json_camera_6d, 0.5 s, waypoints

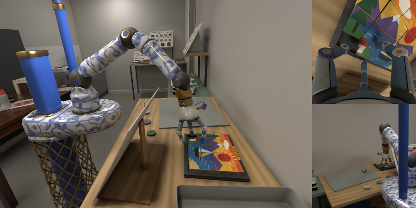R 162 145 724, 23 95 20, -10 23 -97, 64, tips 0 -39 147, 34 19 147, -36 22 147. Base. Camera 448, -6 -93 -35
{"arm": {"position": [0.162, 0.145, 0.724], "rotation": [0.967, -0.204, -0.151, -0.103, 0.231, -0.967], "gripper": 0.064, "thumb": [0.000, -0.039, 0.147], "index": [0.034, 0.019, 0.147], "middle": [-0.036, 0.022, 0.147]}, "base": [0.000, 0.000, 0.000]}

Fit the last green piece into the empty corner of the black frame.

{"arm": {"position": [0.207, 0.047, 0.884], "rotation": [0.980, -0.057, -0.191, -0.164, 0.316, -0.935], "gripper": 0.058, "thumb": [0.000, -0.037, 0.147], "index": [0.032, 0.018, 0.147], "middle": [-0.033, 0.019, 0.147]}, "base": [0.000, 0.000, 0.000]}
